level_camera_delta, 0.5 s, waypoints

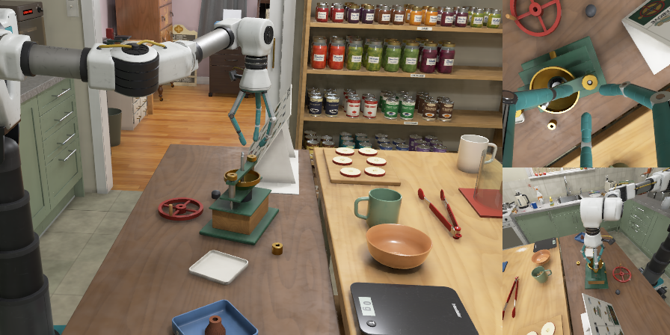R 20 470 1398, 0 100 0, 95 0 32, 41, tips 0 -27 199, 24 13 199, -23 13 199. Base. Camera 700, 1 37 93, 100 -3 0

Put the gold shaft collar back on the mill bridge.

R540491371500499500499t500500500i500500500m500500500 B500500500
